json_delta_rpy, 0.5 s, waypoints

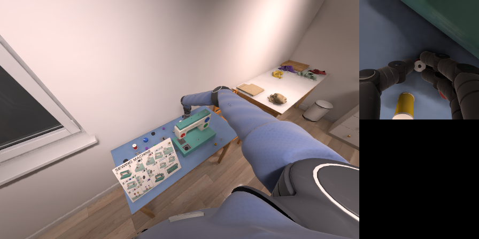R 916 -401 763, -4 -1 -100, -71 70 2, 9, tips 0 -19 176, 15 11 178, -15 14 178. Base. Head -20 45. Camera 136 -35 1745, 66 -24 -71, -34 -94 0

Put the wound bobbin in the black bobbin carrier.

{"arm": {"position": {"x": -0.7, "y": 0.2, "z": 14.9}, "rotation": {"roll": 0.1, "pitch": 0.2, "yaw": 0.1}, "grip": 0.00, "thumb": {"thumb_x": 0.0, "thumb_y": 3.9, "thumb_z": -1.2}, "index": {"index_x": 0.0, "index_y": -2.1, "index_z": -0.9}, "middle": {"middle_x": 0.0, "middle_y": -2.4, "middle_z": -1.0}}, "base": {"forward": 0.0, "left": -0.1, "turn_left": 0.0}}
